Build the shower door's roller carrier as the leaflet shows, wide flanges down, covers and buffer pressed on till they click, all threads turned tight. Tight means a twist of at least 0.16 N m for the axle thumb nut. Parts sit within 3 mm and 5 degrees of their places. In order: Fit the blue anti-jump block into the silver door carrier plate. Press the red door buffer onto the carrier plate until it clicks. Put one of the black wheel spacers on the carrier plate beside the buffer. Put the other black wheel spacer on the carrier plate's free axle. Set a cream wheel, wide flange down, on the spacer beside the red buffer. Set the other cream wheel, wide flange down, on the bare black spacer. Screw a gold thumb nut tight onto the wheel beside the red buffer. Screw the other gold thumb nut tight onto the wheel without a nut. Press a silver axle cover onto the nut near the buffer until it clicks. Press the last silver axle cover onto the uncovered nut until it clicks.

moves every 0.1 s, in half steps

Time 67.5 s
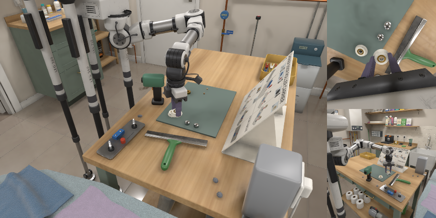C536 R503640436501600500530500405036e531573523

R399500447499496502500
R399500447
R399500447500496500500
R399500447
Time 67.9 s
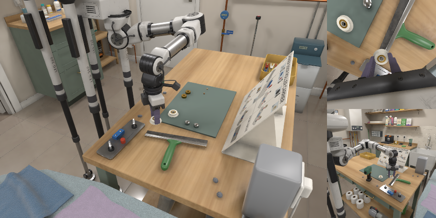C536 R482640424501600500532500405036e528572504

R399500447499496502500
R399500447499496502500
R398500449499496502500
R399500450500496500500
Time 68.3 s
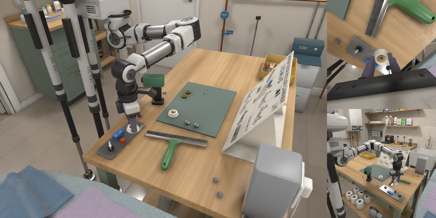C536 R461640413500600500535500406036e520571484

R402500450500496500500
R414504454
R430508462499498502500
R453512475499498502500
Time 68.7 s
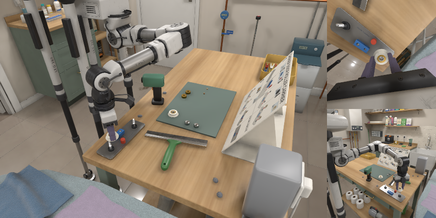C536 R444641405500600501537501407036e509572468

R474512487
R489510494
R497508497
hold
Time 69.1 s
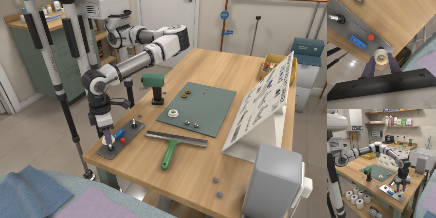C536 R442644403500600500537500407036e507573465

hold
hold
R502500501
R503502503
R503504503
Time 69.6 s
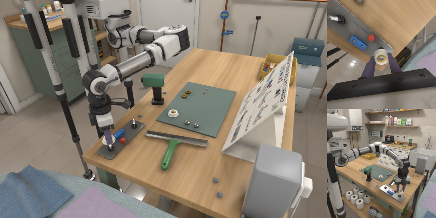C536 R442644404500600500537500407036e507574465

R502506501
R500508500
R500510500
R500512500
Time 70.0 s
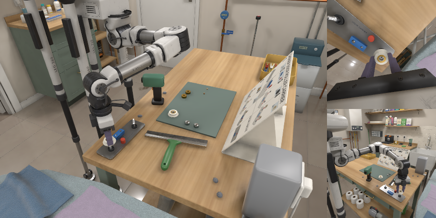C536 R442646404500600500537500407036e507574465

R500512500
R500512500
R500510500
R500510500
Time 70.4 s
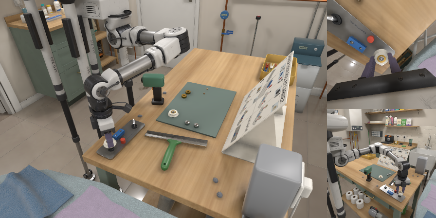C536 R442648404500600500537500407036e507576465

R500512500
R500512500
R500512500
R500512500
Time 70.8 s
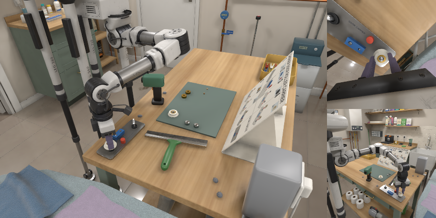C536 R442651404500600500537500407036e507577464

R500512500
R500510500
R500510500
R500510500
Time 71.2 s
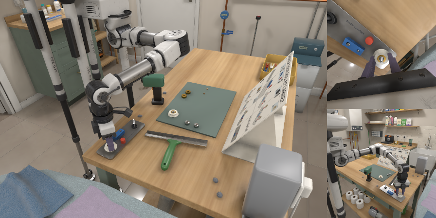C536 R442653404500600500537500407036e507578464

R500508500
R500506500
hold
hold
R500500500
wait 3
R500500500500500500510
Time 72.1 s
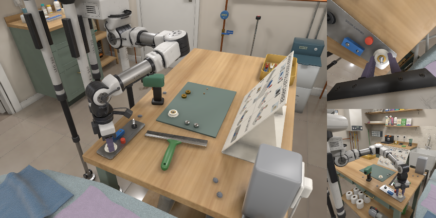C536 R442653404500600500537500407036e507578464

R500500500500500500509
hold
hold
R500498500
